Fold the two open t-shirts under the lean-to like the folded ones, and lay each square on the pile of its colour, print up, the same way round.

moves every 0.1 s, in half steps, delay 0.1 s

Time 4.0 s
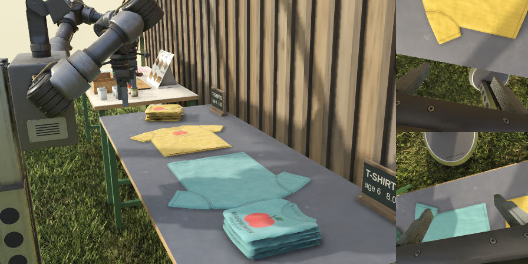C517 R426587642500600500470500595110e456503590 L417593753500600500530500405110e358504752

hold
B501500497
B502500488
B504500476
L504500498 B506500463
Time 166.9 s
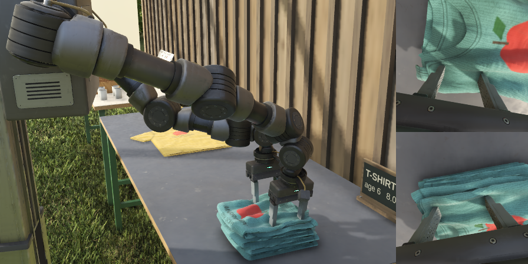C517 R556646515494599516407501464080e506547483 L546647549503600496407501464060e469578563

R494466496 L491466499
R491456495 L487456501
R491446495e529460446 L484446503
R491448495 L484450503
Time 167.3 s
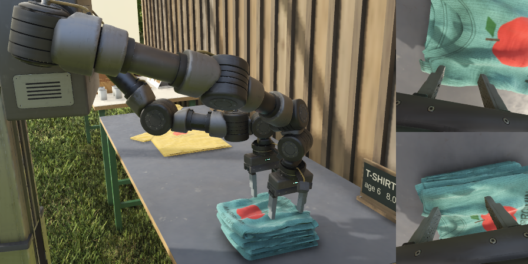C517 R555639515495599516407501464080e512540475 L545639549503600496407502464060e467581563

R495470498 L492472501
L498492501
hold
L501500502
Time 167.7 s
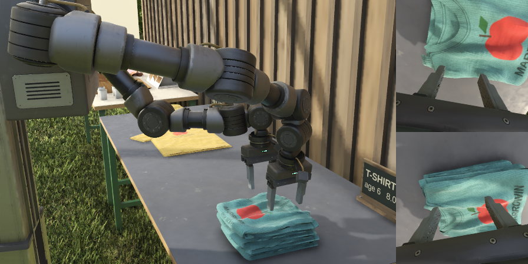C517 R554633514495598516407501464080e515535469 L543634549503600496407502464060e465582564

R500500500500500500505 L500500500500500500495
R495494498500488500500 L501500506
R490490496499474498510 L503502516499500498493
R487490495498466496500 L508506534497500497500
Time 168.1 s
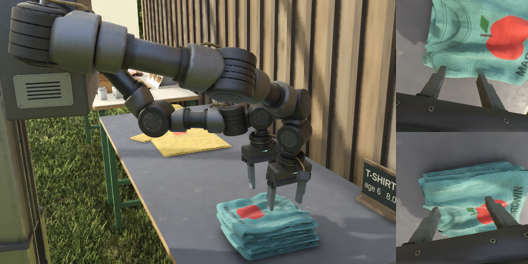C517 R553632514494599516410501456090e515534469 L543634550504600496407502464049e465582565

R485492495498464494500 L511510547497500497494
R481494497498460494500 L513518562
R478498499498460496500 L514522570499500498494
R473500498498460496500 L514528564
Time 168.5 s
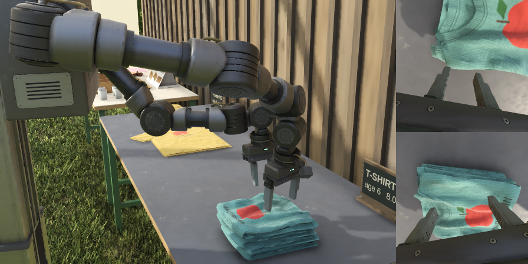C517 R549631513493599512426503433090e516531467 L546638562505600494407502464037e466582570

R467502499498460496504 L512528549499500498500
R461502501498460494500 L508534529499500498500
R459502500498460494505 L505540513
R456502504498460496500 L503548503
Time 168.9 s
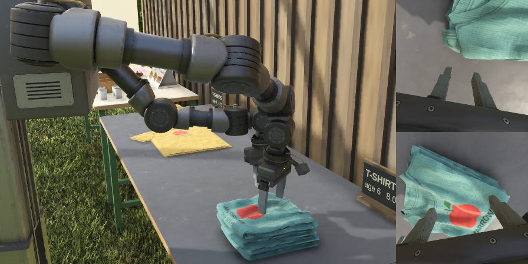C517 R542632513494599509448504415095e517528465 L548645569506600493407503464037e468581573

R454504504498460496500 L503550503500500500497
R453504507498460496500e502484506 L501544502
R451504508498460496500 L501534502
R455504506496460495503 L503516492
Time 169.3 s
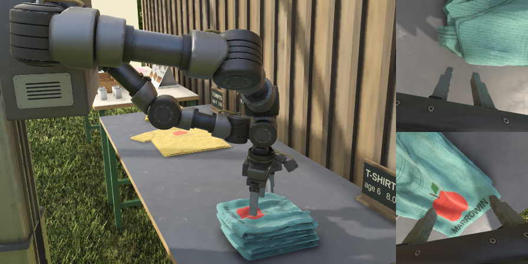C517 R534633514494600506471504404095e517527465 L548653570505600493407502464034e470579573

R455506506496460495500 L506502484
R458506505498460496500 L508494473
R462508503498460496500 L509492470
R467508503498460496500e498504510 L509490470
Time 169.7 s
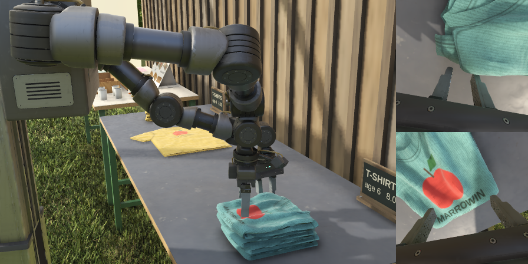C517 R525634516496600503499503400098e517525467 L550654566506600493407503464034e472577572

R472508505498460496500e497516508 L507490475
R480508504498460496503e496518502 L507490480
R486510502498460494500e496522500 L506488482
R494516501498474496500e496524500 L505488485
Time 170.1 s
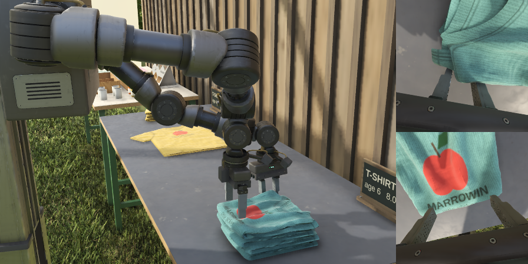C517 R520636516499600501528501404098e517527469 L551652561506600493407503464034e474575569

R497526499 L502492490
R499536498500498500500 L502494495
R500542500
R498538501 L497494508
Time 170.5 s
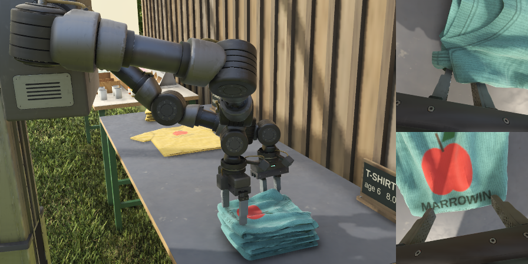C517 R519641516500600500536500407101e516532469 L552650559506600493407503464034e474575568

R498530501e490530502 L493492518
R498516501500500500497e494520501 L488488527
R500506500500500500496 L488486527500500500503
R500498500 L489480520502500499503
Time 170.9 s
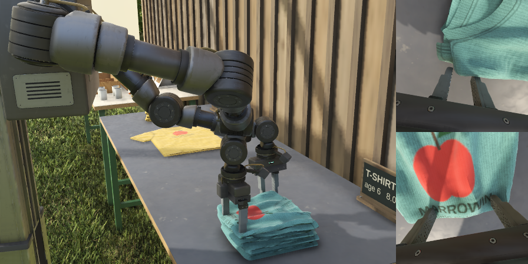C517 R519647516500600500536500407097e514537470 L550648563506600493407503464034e472577570

R502490499500500500503 L492476508
R506480498 L492468497502500499500
R507468497 L489462494504500498500
R511456495 L486454493
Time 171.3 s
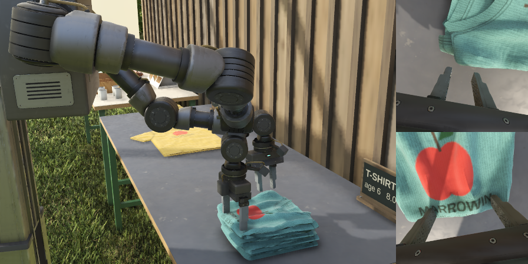C517 R520643516500600500536500407100e515535469 L548642564507600495407505464037e467582571

R513446495 L484448494504500498504
R515436494 L483444492
R516430496 L485440489504500498500
R513448495 L487458490
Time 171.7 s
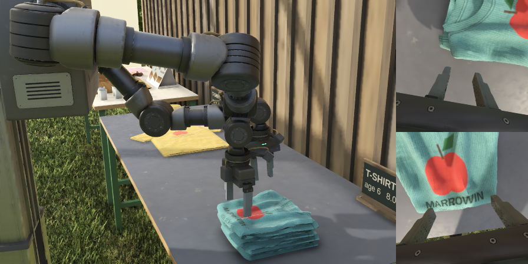C517 R523630515500600500536500407100e518525465 L545630563508600497407507465041e464584571

R505478496 L495482493
hold
R501500502
hold
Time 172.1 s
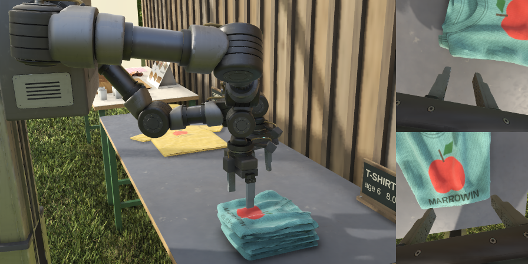C517 R524627514500600500536500407100e518523465 L544628562508600498407507465041e463584571

hold
hold
L499498498
L499498498
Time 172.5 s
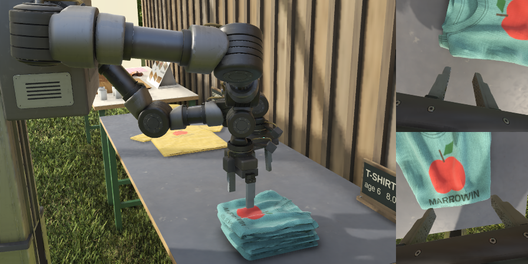C517 R524627515500600500536500407100e518523465 L544628562508600498407507465041e463584571

R500498500
hold
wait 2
B500500501
B500500505
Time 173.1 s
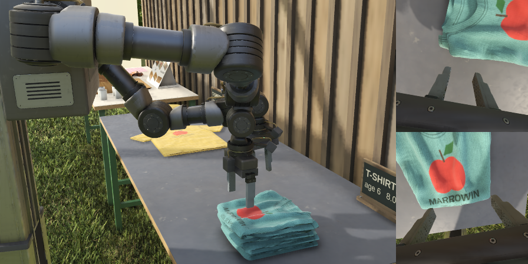C517 R524627515500600500536500407100e518523465 L544628561508600498407507465041e463584571

B500500512
R498500501 B500500520
L499500503 B500500527
R499500503 B500500534
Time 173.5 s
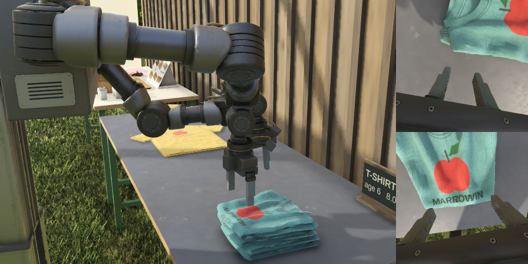C517 R523627519500600500540500408100e520523471 L542628567508600498408507461041e460584574

R499500503 L499500503 B500500541
B500500547
L499498503500498500500 B500500553
B500500559
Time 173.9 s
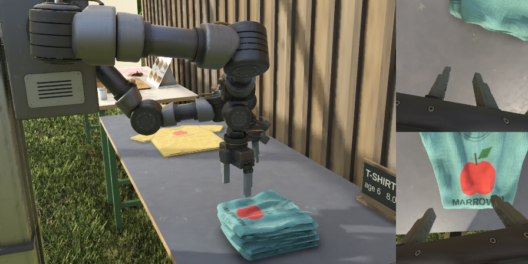C517 R521627535500600500551500414100e525523487 L534628585508600499414507450041e452584582

R499500503 B500500564
L498500501 B500500568
B500500574
L498500501 B500500577
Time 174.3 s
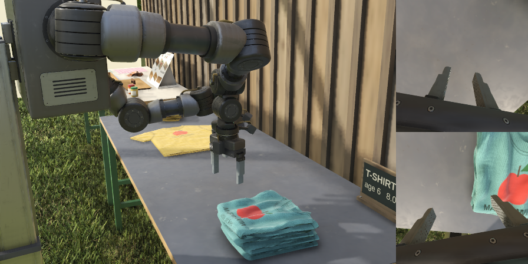C517 R515627558500600500566500425100e527523513 L518628609508600501425507434041e437585591

B500500581
B500500582
R498498501 B500500584
B500500587
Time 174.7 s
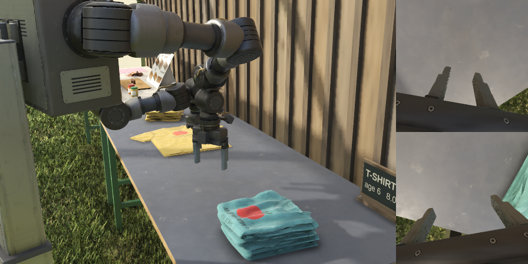C517 R501627584500600500582500442100e523523543 L492628635508600502443507418041e417585598

B500500589
B500500588
B500500588
B500500587
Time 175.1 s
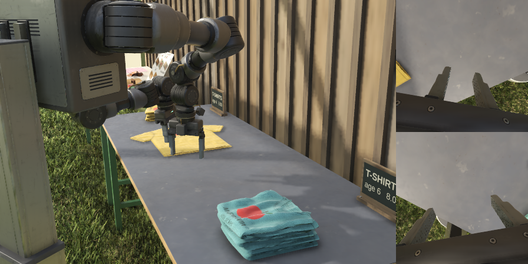C517 R482627605500600500593500462100e514523567 L462628653507600504462507408041e400585600

B500500586
B500500582
B500500580
B500500578
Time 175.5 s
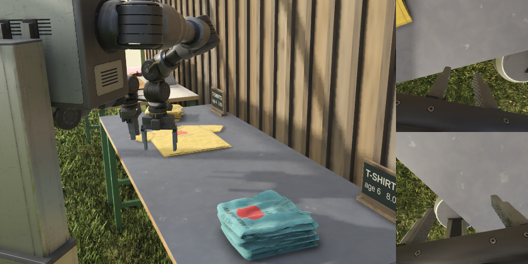C517 R457627623500600499599500486100e497523594 L426628664506600506486507401041e378585598

B500500573
B500500568
R502500499 B500500563
B500500559
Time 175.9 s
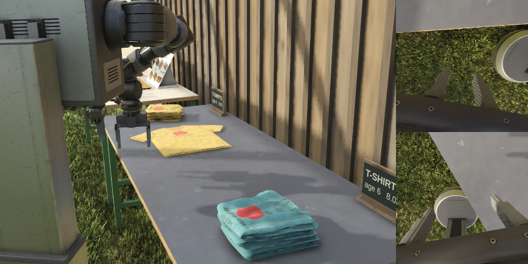C517 R429627634500600499600500510100e473523617 L389628666505600507510507401041e357585590

L502500499 B500500552
B500500546
B500500539
B500500533
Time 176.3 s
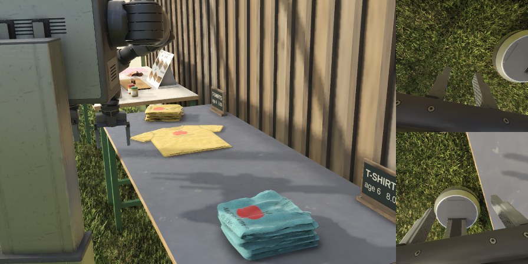C517 R412627637500600500597500523100e461523624 L368628663504600508523507403041e348585585

R504500498 L502498499 B500500526
B500500519
L503500501 B500500512
L504500500
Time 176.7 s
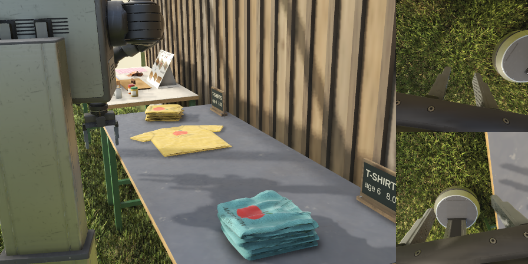C517 R402627637500600500595500531100e451523629 L356628660503600508531507405041e342584580

B505500500
B512500499
R501500502 B521500499
B529500500
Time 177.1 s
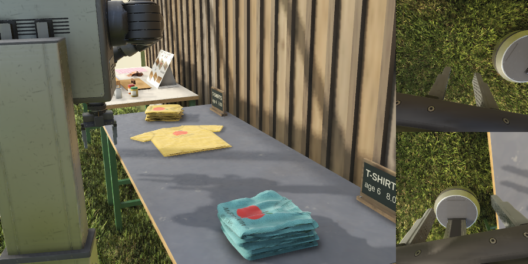C517 R401627639500600500595500532100e451523632 L356627662503600508532507405041e342584582

B537500500
B544500500
B551500500
R501500502 B556500500
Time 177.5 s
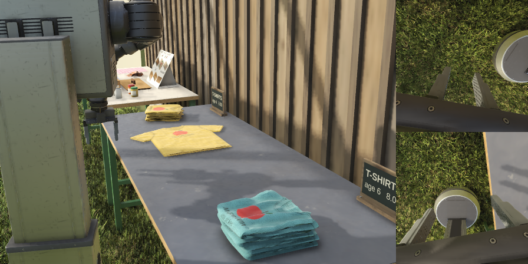C517 R400627654500600500595500532100e449523646 L354628676503600508532507405041e341584596

B561500500
B564500500
B568500500
B570500500
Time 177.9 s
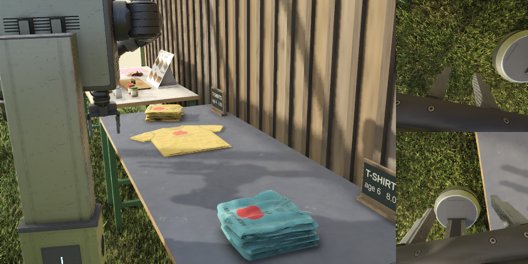C517 R397627679500600500595500532100e447523671 L351628701503600508532507405041e338584621

B571500500
B571500500
L500500500 B569500500
B568500500
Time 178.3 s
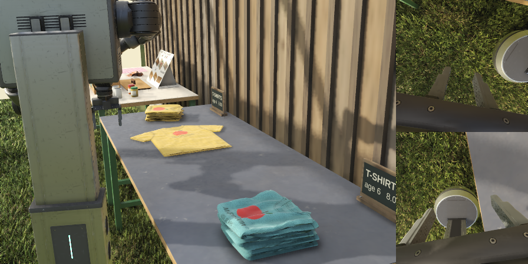C517 R394627712500600500595500532100e443523708 L348628735503600508532507405041e334584658

B564500500
B560500500
B556500500
B549500500
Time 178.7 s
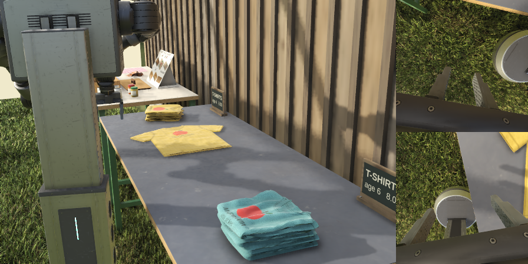C517 R391627738500600499595500532100e440523733 L345628761503600508532507405041e332584684

B542500499
B536500500
B529500500
B520500500
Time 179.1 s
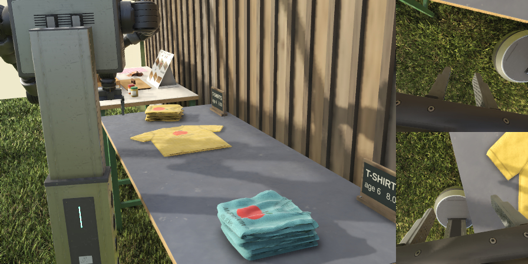C517 R389627755500600499595500532100e439523748 L343628778503600508532507405041e330584699

B511500500
B505500498
B504500492
B507500481
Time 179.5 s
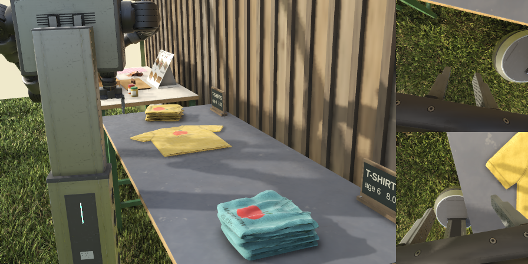C517 R389627760500600499595500531100e439523751 L343628783503600508531507405041e330584703

B511499470
R504504505 L505504507500502500500 B516499458
B520499449
B524499441
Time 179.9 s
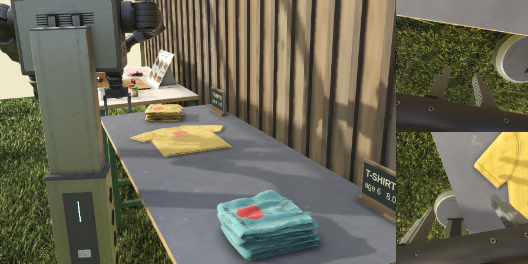C517 R401627764500600500598500522100e452523751 L358628791504600508521507403041e338584715

L502498499 B526498434
R502498499 B528498427
L502498499 B530498422
B531497422
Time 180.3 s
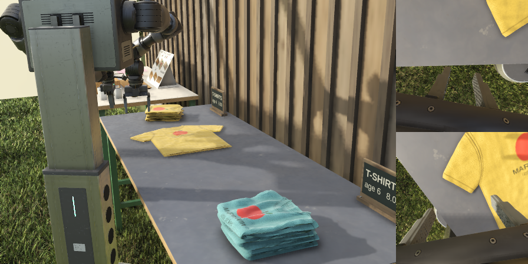C517 R427627769500600500600500502100e475523746 L390628804505600507501507400041e356584734

R502500499500502500500 B532497418
L502500499 B532497419
B530497423
L499498498500500500500 B529497424
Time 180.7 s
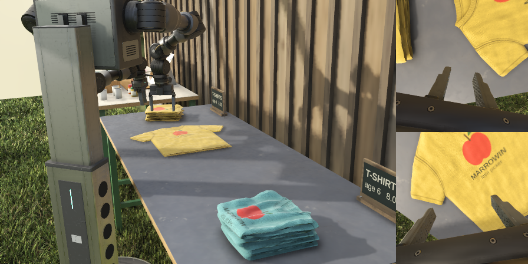C517 R458627769500600500597500478100e500523735 L431628812507600505478507403041e381584752

B527498431
B525498438
R498500501 B522498444
B519498452
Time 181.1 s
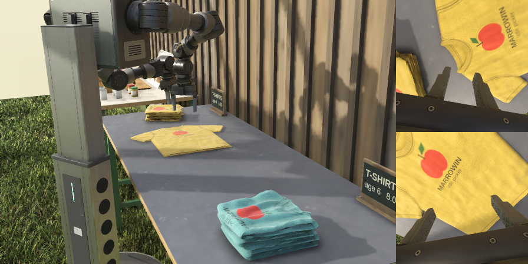C517 R481627763500600500592500461100e513523725 L462628811507600504461507408041e399584760

L497498499 B515499463
L495498498 B511499473
R496498500 B506499484
R494498502502498499500 L494498501
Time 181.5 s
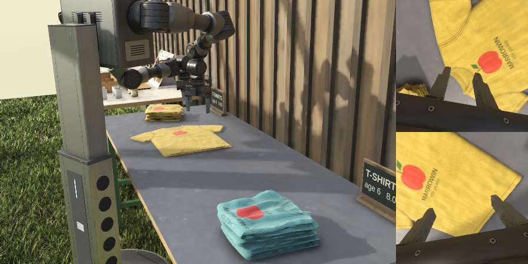C517 R495628758500600500587500450100e522523716 L482628808508600503450507413041e413584764

hold
hold
hold
hold
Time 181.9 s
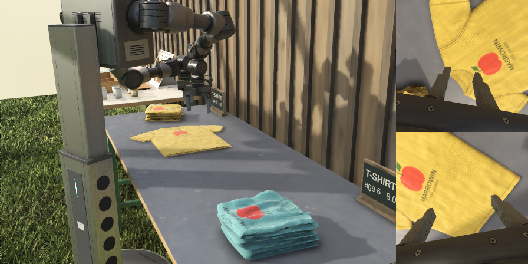C517 R496627758500600500587500450100e523523716 L482628808508600503450507414041e414584764

hold
hold
L498500501
hold
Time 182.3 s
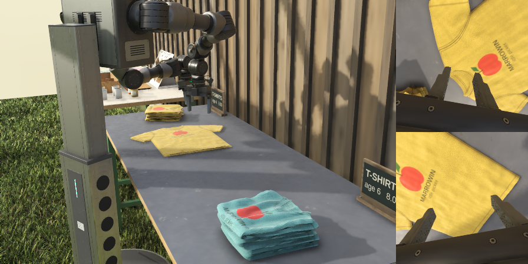C517 R496627758500600500587500450100e523523715 L483628807508600503449507414041e414584764

hold
R515490483501514502491 B500500500
R526480465501526502482
R535476455503532501500
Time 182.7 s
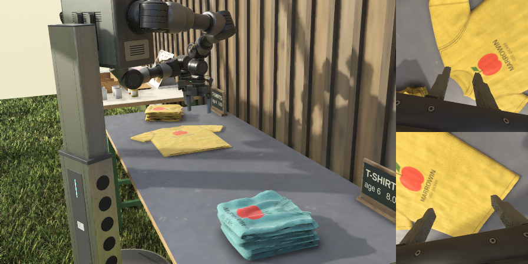C517 R498626756499600501583501445092e527522712 L482628808508600503449507414041e414584764

R534476453503532503489
R535476455502534504500
R533476455501534502491
R532476458501532502500
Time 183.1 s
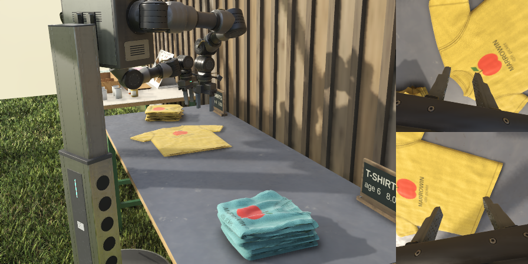C517 R504622747498600503570503429073e535521703 L483628807508600503449507414041e414584764

R534476457503532501491
R534476457503532501500
R533476455502534504491
R533478455502532504500e531482441
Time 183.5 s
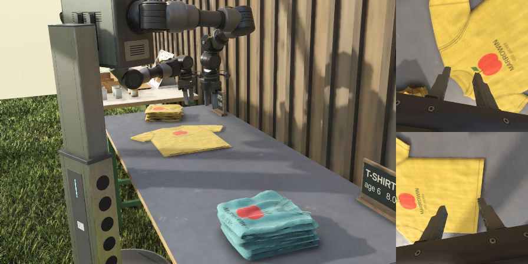C517 R511617739498600505552505415055e543518692 L483628808508600503449507414041e414584764

R532480458501530502500e526480448
R520486474500520500500
R507494491500508500500
hold
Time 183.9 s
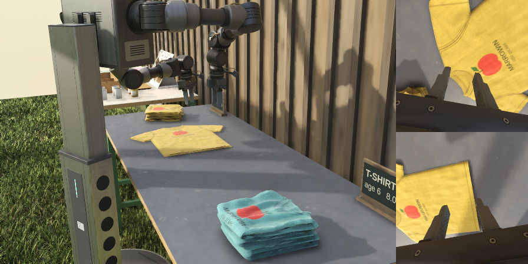C517 R517613731498600507534507406046e548515682 L483627807508600503449507414041e414584764

R498500501
hold
L502498499
L506494504504504498500
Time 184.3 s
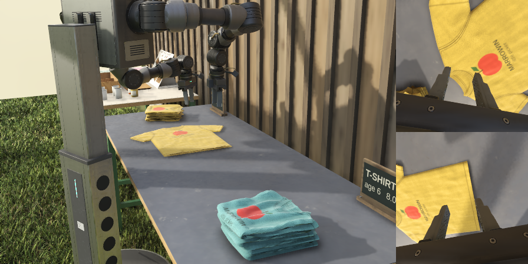C517 R517613731498600507533507406046e548515681 L483628808508600503449507414041e414584764

L517488508510512498500
L529480516518522497500
L542472521525530494500
L552462526534540492500
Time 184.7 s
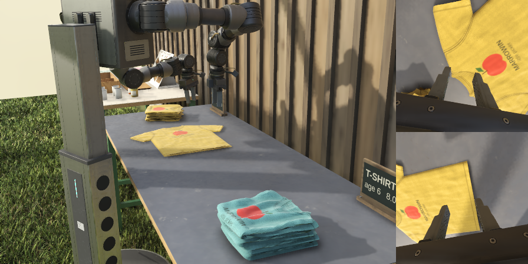C517 R517613731498600507533507406046e548515681 L486625809510599509443513419041e414583766

L565454525541548494500
L574448521543556495500
L582444515548564495500
L587442506553572497500e507474536
